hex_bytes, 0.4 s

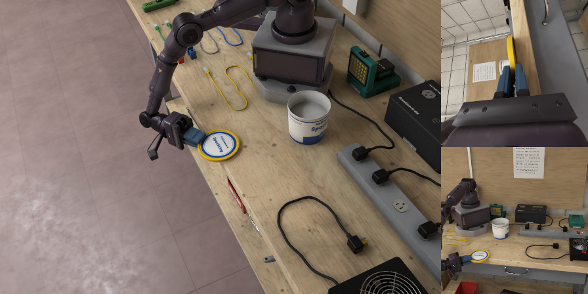R -142 902 847, 83 0 -56, 0 100 0, 8. Camera 908, -7 74 67, 100 9 0

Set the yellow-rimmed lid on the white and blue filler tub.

7F06F581A8017F37FDFFF
